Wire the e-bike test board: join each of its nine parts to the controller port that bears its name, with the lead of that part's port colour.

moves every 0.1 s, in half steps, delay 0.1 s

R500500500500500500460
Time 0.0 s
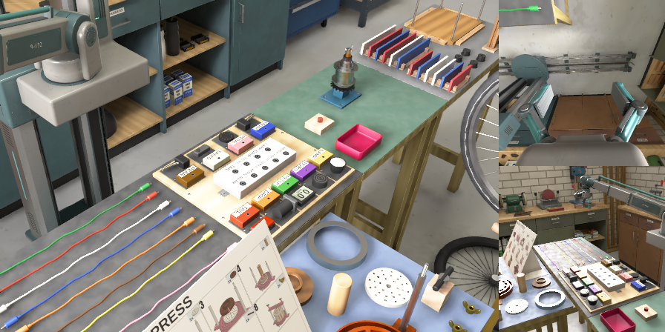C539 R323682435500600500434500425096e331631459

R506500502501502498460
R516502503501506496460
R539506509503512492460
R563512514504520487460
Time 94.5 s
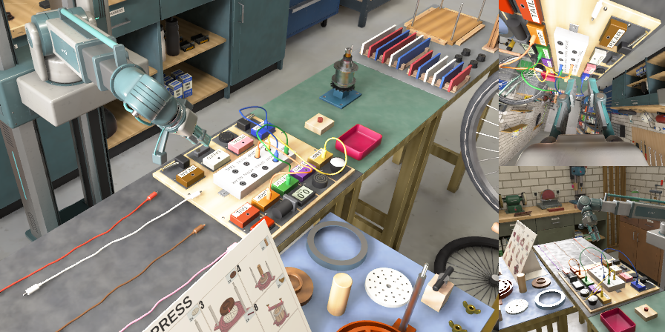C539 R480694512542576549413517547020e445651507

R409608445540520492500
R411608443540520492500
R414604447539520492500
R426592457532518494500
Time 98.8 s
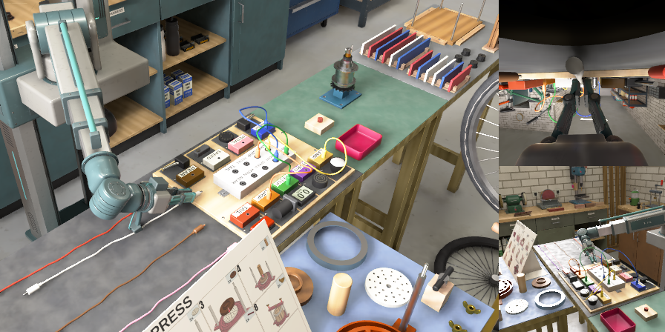C539 R474731507568545558435500576005e426700496

hold
hold
R500492500498498499500
R501482504495498503500
R506464513485494506500
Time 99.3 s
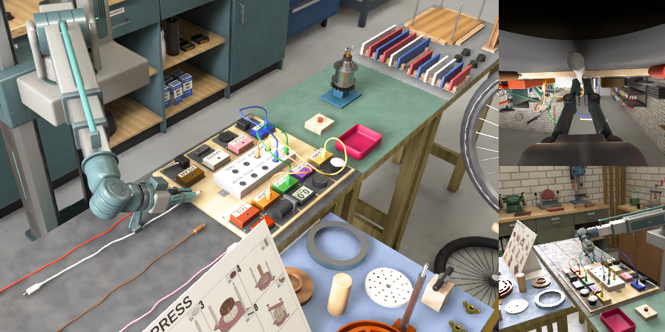C539 R474730506568545558435501576005e426700496

R511446523475488511500
R518426533463482515500
R522412541453476520500
R524404548446472522500
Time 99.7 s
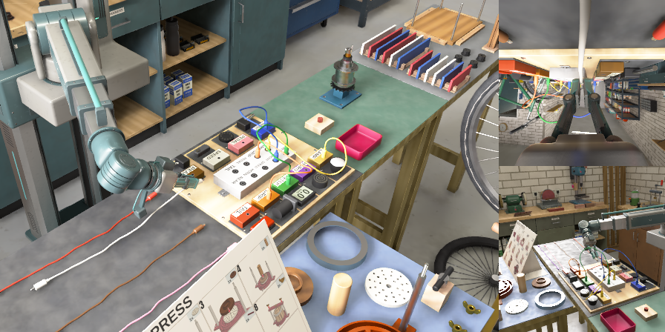C539 R477720511559560554428508569005e431687501

R524400548441472525500
R524402548441472525500
R524404550441472525500
R525424552441470525500
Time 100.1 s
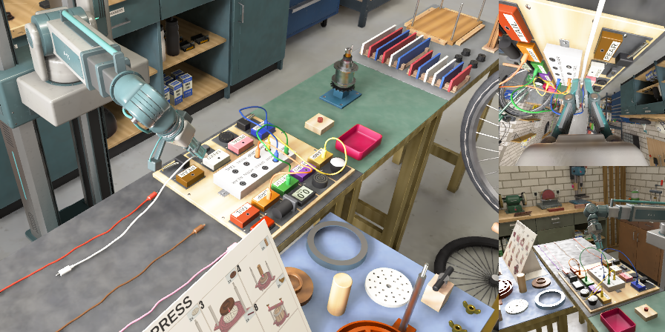C539 R481702519540584537416517551005e442661516

R526448555439470524500
R526486557439470524500
R525518559439470524500
R524546561441470527500
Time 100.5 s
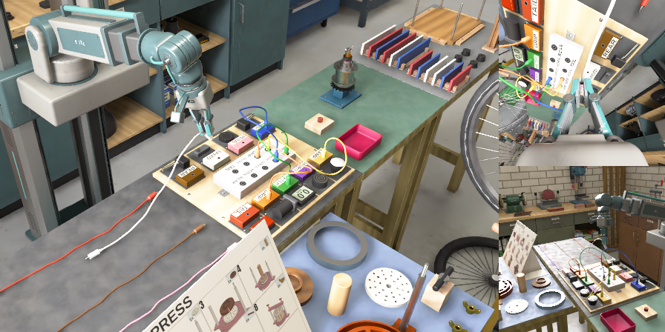C539 R485695529521597508406518527005e454646538

R524564563441472527500
R524574563441472525500
R520576559444474522500
R515568549454476519500
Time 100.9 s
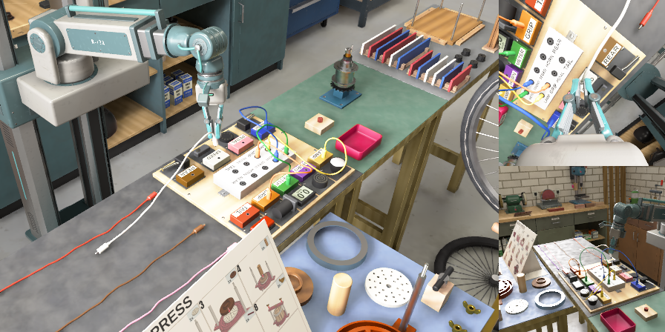C539 R490706540507596474400508505005e463654563

R510558539463482515500
R507540523478488510500
R504526514
R503514505497498501500
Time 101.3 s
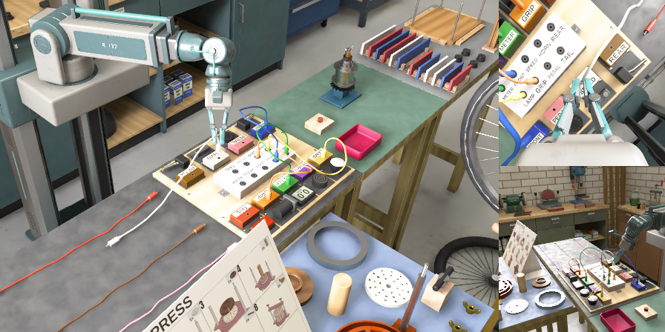C539 R492716547502589455400499494005e467666580

hold
hold
hold
R500502500499500502500
R501504498497500501500
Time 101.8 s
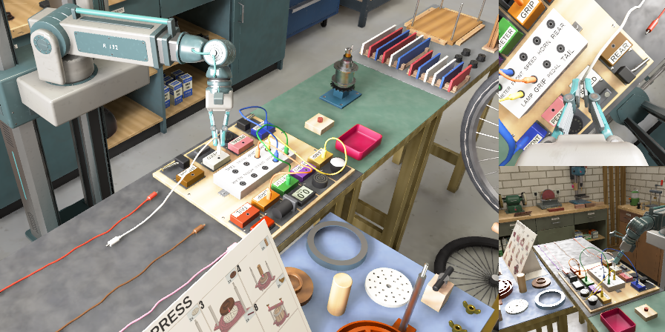C539 R492717547502589455400499493005e467668581

R501510498
R500514500
R500520500
R500520500
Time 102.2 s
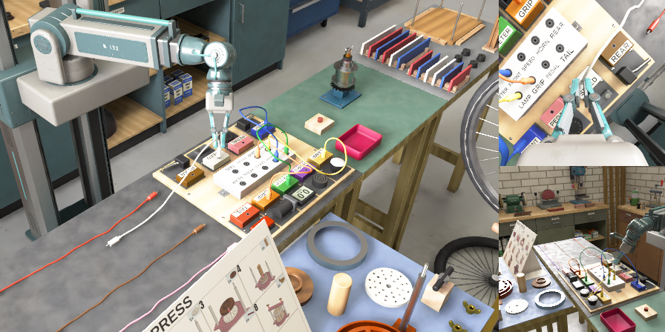C539 R492719547502589454400498493005e467669581

R500522500
R500526500
hold
hold
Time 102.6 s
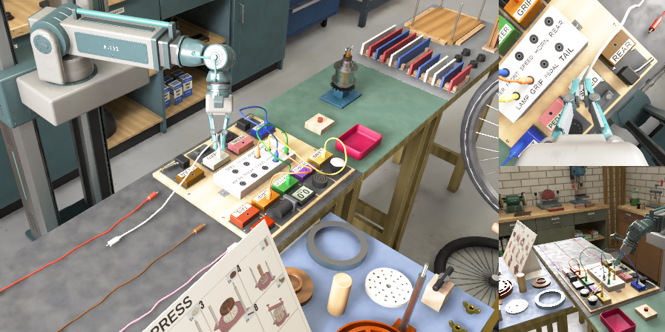C539 R492720547502588452400499493005e467671582

hold
R500508500
R500500500
R500498500
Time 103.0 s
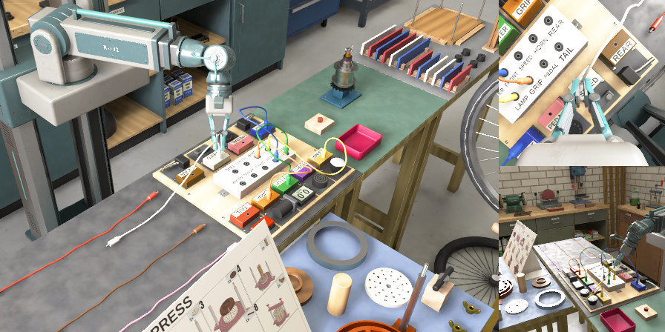C539 R492721547502588452400499493005e467671582

R500496500
hold
hold
R500496500500500500514
hold
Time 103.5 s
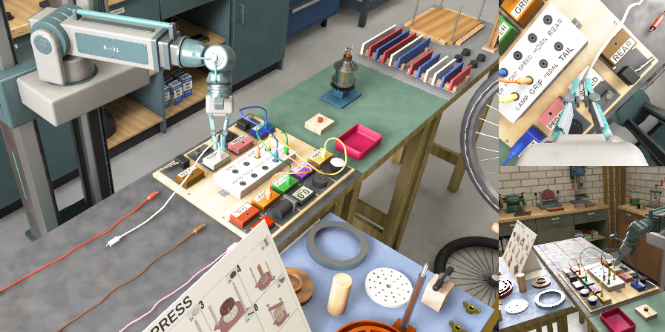C539 R492721547502589454400498493005e467671581

hold
hold
hold
hold
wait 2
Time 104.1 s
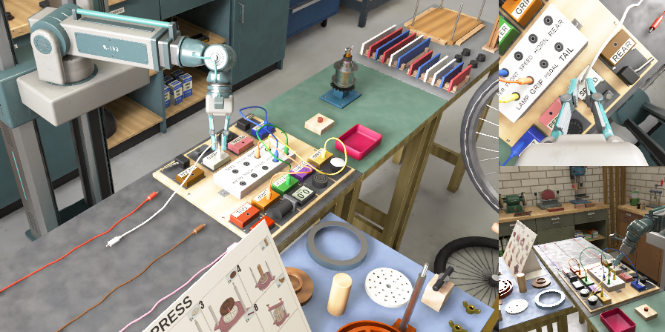C539 R492720547502589454400498493018e467670581

R499496502
R500488506
R499472515499500502500
R499454521501498503500
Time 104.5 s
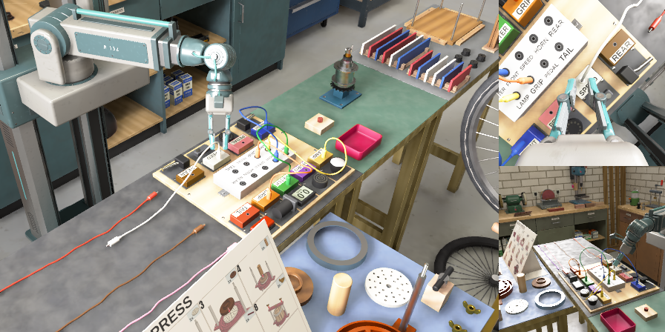C539 R492719547502589454400498493020e467670581

R495434522502492507500
R491420514506484515500
R484416497508476526500
R480422477512466535500
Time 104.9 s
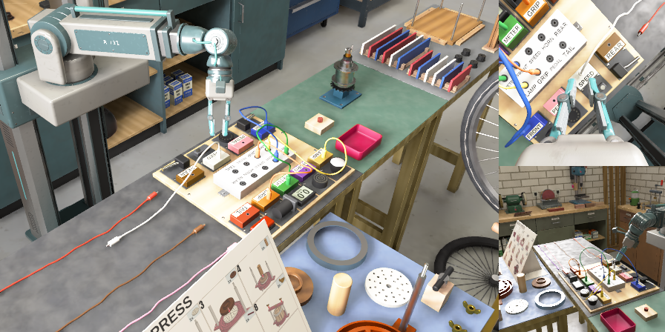C539 R491709551500589455401495489020e467661584

R472436457513460542500
R466454443515454545500
R459474432516454547500
R454494424516452547500
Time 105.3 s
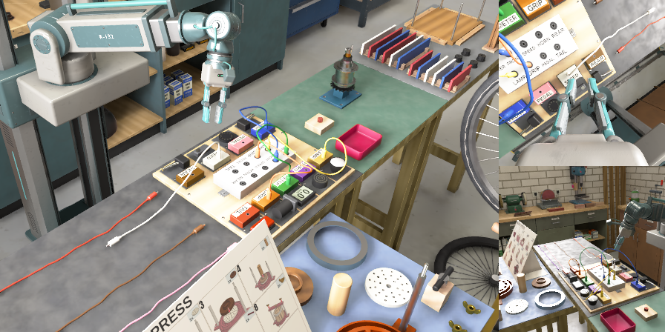C539 R487697545489591461410474466020e470650576

R450506421515452549500
R449512418516452547500
R449512418516454547500
R449514418516454547500
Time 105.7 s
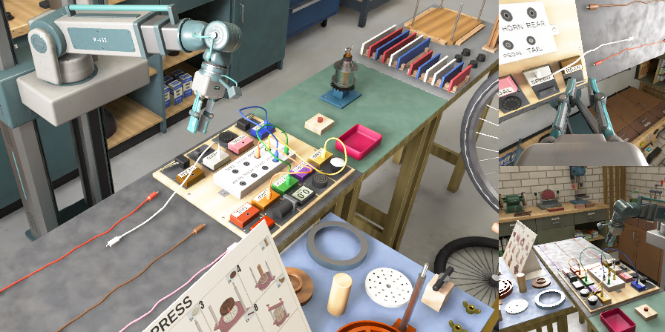C539 R478696531473590464434456439020e472651562

R449514418513452549500
R448514420514452547500
R448514420514452547500
R448514420516452547500
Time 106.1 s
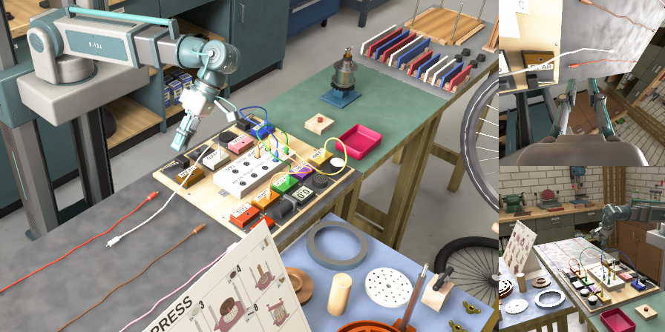C539 R469699516458583463469449420020e472656551

R448516422516452547500
R447518424516452547500
R448524426514452547500
R449534431514452547500
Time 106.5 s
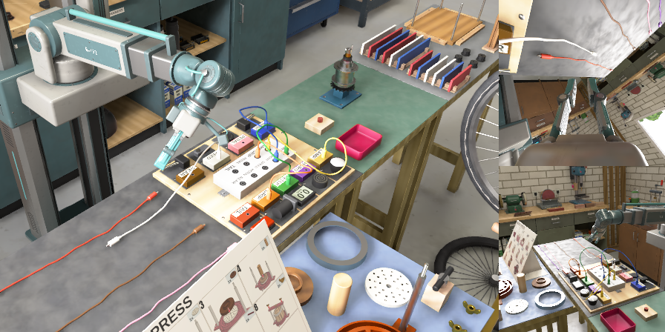C539 R460702502447574457508454411020e470662542

R452548436514452547500
R454560443516452547500
R456568448516452547500
R457572450514452547500
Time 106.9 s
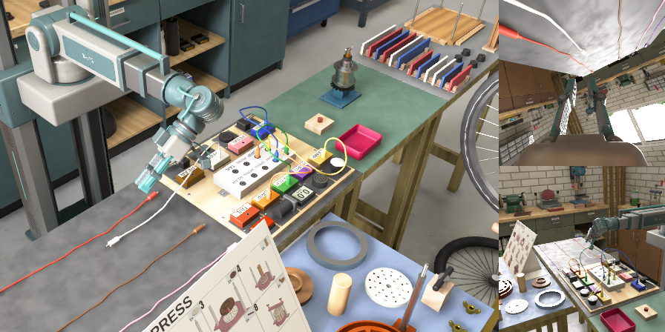C539 R451710490442562447545470416020e465674536

R460568455513456542500
R466562462512464535500
R475550473508474526500
R485534482505482516500
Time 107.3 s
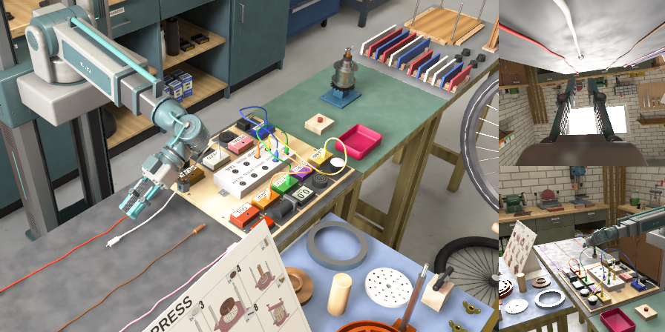C539 R443722482442551437571493430020e458689535

R492518491504490508500
R497508497
hold
hold
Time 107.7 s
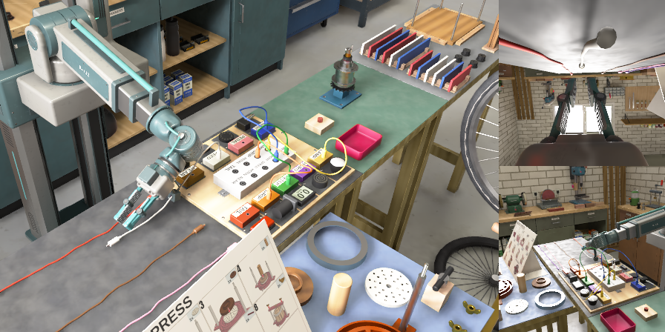C539 R441726479443549433576500435020e456694535

hold
R497506497
R492514491498502499500
R488524486497504501500
R487528483
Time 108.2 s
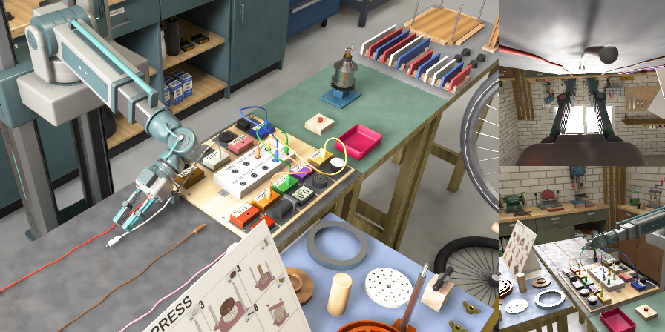C539 R440728478443549434576500435020e455695534

R490528486
R493524489500502500500
R496518494
R497514497
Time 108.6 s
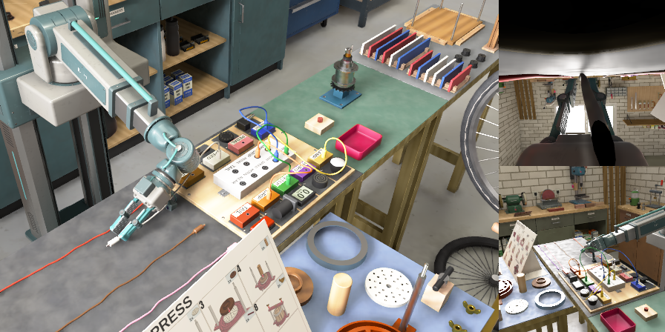C539 R439732476442548434575500434020e455699531

hold
hold
hold
R500502500500500500480
hold
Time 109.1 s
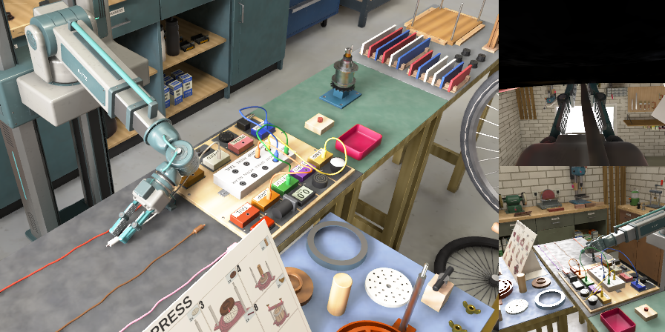C539 R438734476442548434575500434020e455701531

hold
hold
hold
hold
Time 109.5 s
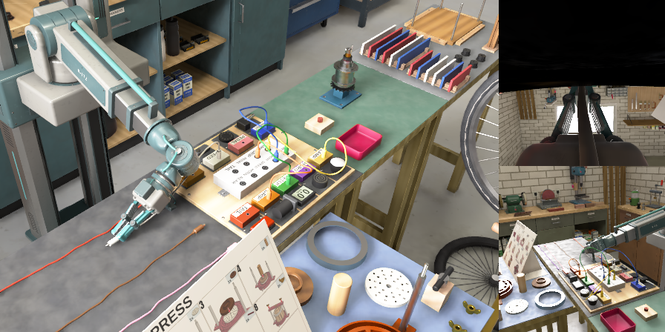C539 R438734476442548434575500434006e455701531

hold
hold
R504492499501500498500
R508480503499504496500
R520456511497510489500
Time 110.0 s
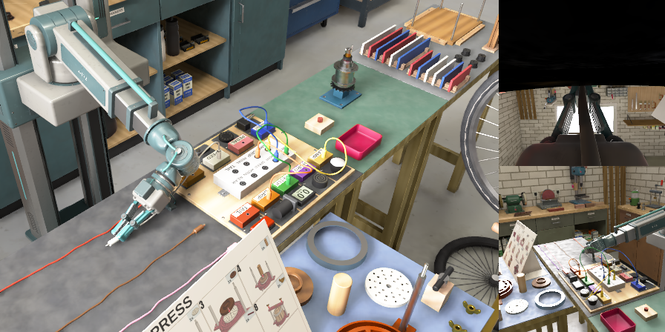C539 R439734476442548434575500434005e455700531

R533436521496518480500
R554418535493526470500
R570410550494534462500
R584414565491540457500
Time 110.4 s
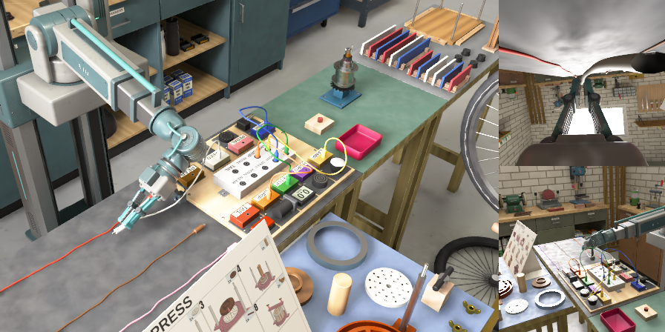C539 R444724479441553439568491427005e459690531

R591420576492542455500
R595426582490544453500
R594430586490544453500
R591432587491544451500
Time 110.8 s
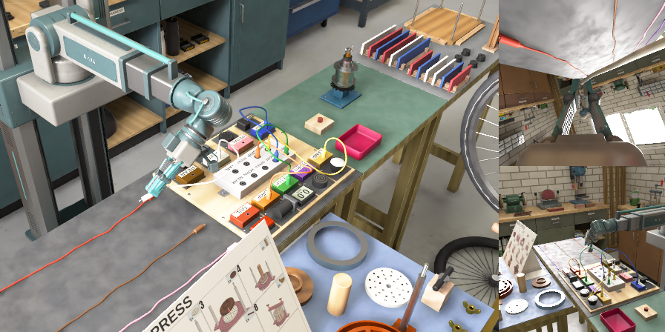C539 R459709492444566450543471414005e472672536

R591432589491544451500
R589432588491544451500
R589432588490544453500
R586434589490544453500
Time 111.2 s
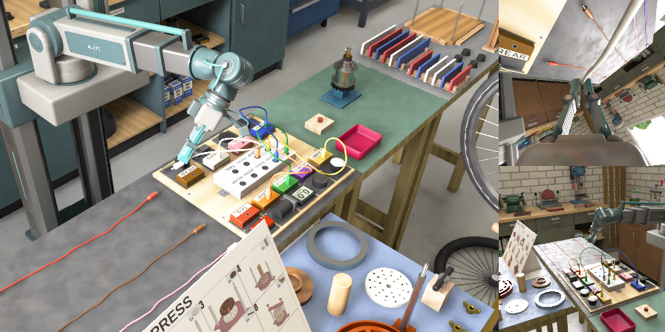C539 R476696507454579459508458410005e481655544

R586434589493544451500
R586434591491542451500
R584438591491544451500
R580452583491544451500
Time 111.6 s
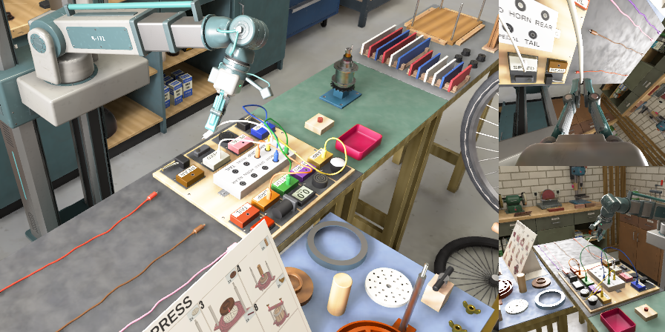C539 R491684523469588465472456415005e487641554

R577474572491544451500
R572510551491542451500
R567546533491542451500
R559584511491542451500
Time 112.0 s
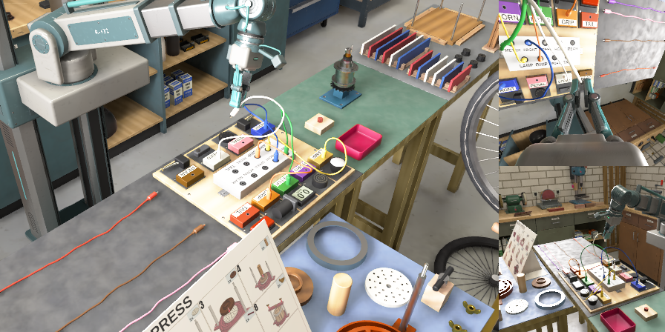C539 R505679536486593465438464430005e491634565

R556610497491542451500
R554622490493542451500
R550622489492540453500
R541608490494534462500
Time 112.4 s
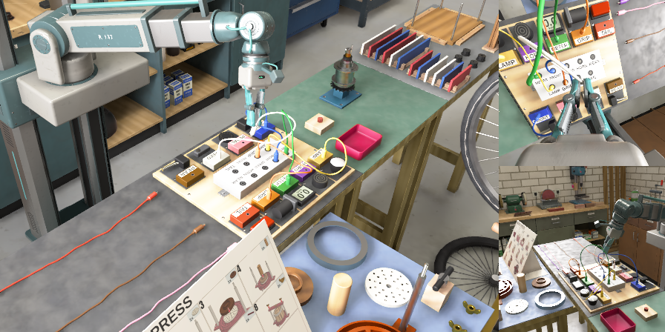C539 R515696537504592461415483451005e490648568

R532590494493524470500
R518560496496514482500
R509536499497508489500
R504516499
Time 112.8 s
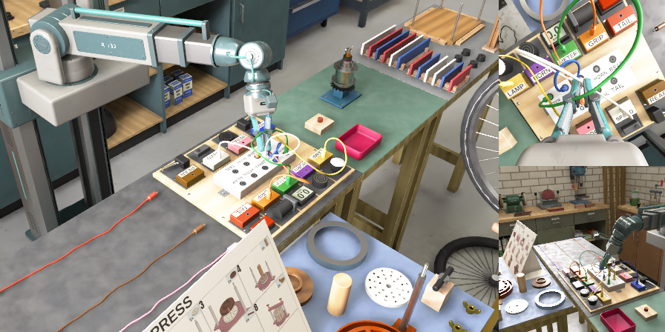C539 R522712536515588456406499467005e490664570

hold
hold
R500502500
hold
hold
